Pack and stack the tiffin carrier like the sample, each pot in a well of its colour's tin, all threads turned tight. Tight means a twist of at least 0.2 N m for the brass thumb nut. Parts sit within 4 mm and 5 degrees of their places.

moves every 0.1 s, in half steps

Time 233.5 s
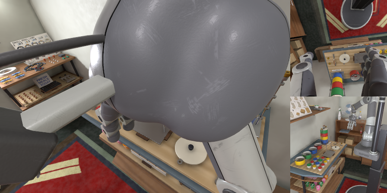C538 R503542271500600500431500572152t500408676i530590678m500590678r470590678e412439256

R500502500
B505500503
B516500510
B531501520
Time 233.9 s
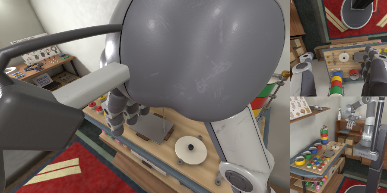C538 R504542274500600500430500571152t500408676i530590678m500590678r470590678e414439259

B544501528
B552501532
B554502534
R499502502 B551502534
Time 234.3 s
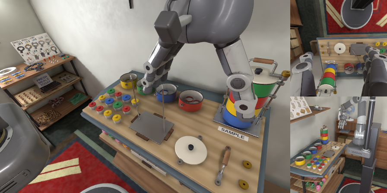C538 R519542308500600500422500563152t500408676i530590678m500590678r470590678e428439279

R498502501 B544501527
B532501519
B517500511
R498500493
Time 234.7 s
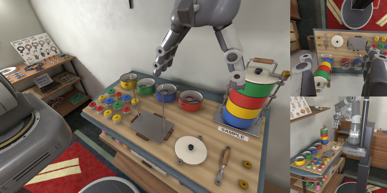C538 R525542324500600499419500559152t500408676i530590678m500590678r470590678e437440293

hold
hold
hold
hold
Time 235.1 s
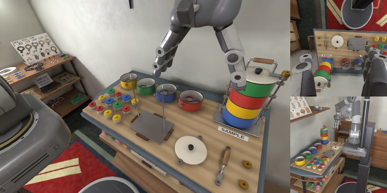C538 R525542323500600500419500559152t500408676i530590678m500590678r470590678e437440292

hold
hold
hold
hold
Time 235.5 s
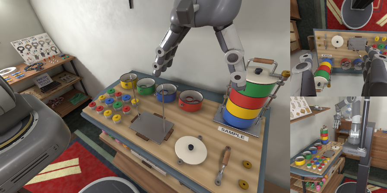C538 R525542323500600500419500559152t500408676i530590678m500590678r470590678e437440292

Ri500506497r500506497
Ri500517492r500517492
Ri500522488r500522488
Ri500522487r500522487
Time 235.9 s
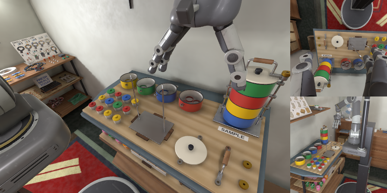C538 R525542323500600500419500559152t500408676i530608670m500590678r470608670e437440292

Ri500518488r500518488
Ri500514489r500514489
hold
hold
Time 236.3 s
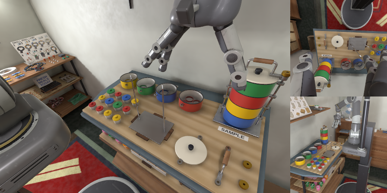C538 R525542323500600500419500559152t500407676i530623658m500590678r470623658e437440292

R477506514500498500500t500504500m500496500
R454510533500496500500t500512500m500488500
R430516549500492500500
R413520559500486500500t500510499m500490499
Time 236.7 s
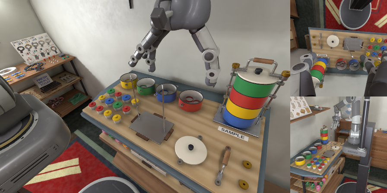C538 R513545331500600500417500555137t500418676i530625657m500579679r470625657e431438296

R407526557500474500500t500508499m500490499
R404532554500464500500t500508500m500489500
R404538548500462500500t500507500m500488500
R404542546501466502500t500507500m500488500
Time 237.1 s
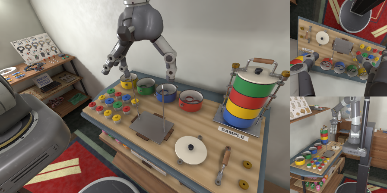C538 R492552343501600499405501532116t500426676i530625657m500566678r470625657e416435304

R404542546501474502500t500507500m500488500
R404542546501480502500t500508500m500488500e439502525
R404542546502482501500t500508500m500488500
R406544547500484500500t500509500m500488497
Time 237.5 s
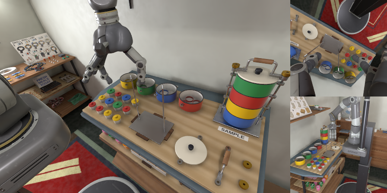C538 R470561354501600500401501516093t500435676i530625657m500551678r470625657e403436309

R407548549499486502500t500509500m500488492
R414550547501488502500t500510500m500487486
R431548541501490502500t500510499m500488485e515498500
R444546536501490502500t500510500m500489490
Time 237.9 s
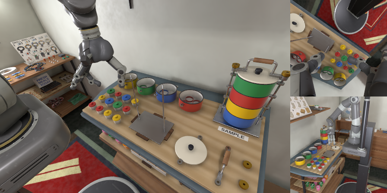C538 R454570363501600499400501508069t500444676i530625657m500536665r470625657e403436310

R454546533501490502500t500509497m500490495
R468544526502490501500t500512490m500491499
R479542523502492501500t500512486m500494499
R483542524502492501500t500512485m500495500e601518503
